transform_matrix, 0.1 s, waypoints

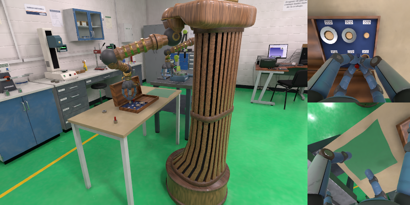R 648 -231 200, 0 -1 -100, 82 57 0, 60, tips 0 -40 179, 146 0 157, 0 40 179, -146 0 158. L 547 354 109, -1 0 -100, -93 38 1, 8, tips 0 7 177, 13 -1 175, 0 -20 178, -14 0 174. Base. Camera -815 1125 641, 74 -57 -35, -62 -78 -4
right matrix: -0.575 0.818 0.000 0.648 0.818 0.575 -0.007 -0.231 -0.006 -0.004 -1.000 0.200; gripper: 0.060; thumb: 0.000 -0.040 0.179; index: 0.146 0.000 0.157; middle: 0.000 0.040 0.179; ring: -0.146 0.000 0.158
left matrix: -0.375 -0.927 -0.009 0.547 -0.927 0.376 -0.003 0.354 0.006 0.007 -1.000 0.109; gripper: 0.008; thumb: 0.000 0.007 0.177; index: 0.013 -0.001 0.175; middle: 0.000 -0.020 0.178; ring: -0.014 0.000 0.174
base: 0.000 0.000 0.000

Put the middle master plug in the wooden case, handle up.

right matrix: -0.582 0.813 -0.001 0.647 0.813 0.582 -0.006 -0.232 -0.004 -0.004 -1.000 0.201; gripper: 0.059; index: 0.147 0.000 0.157; ring: -0.145 0.000 0.158
left matrix: -0.379 -0.926 -0.003 0.587 -0.925 0.379 0.008 0.334 -0.006 0.006 -1.000 0.087; gripper: 0.000; thumb: 0.000 -0.003 0.172; index: 0.005 0.000 0.169; middle: 0.000 -0.005 0.169; ring: -0.006 0.000 0.170
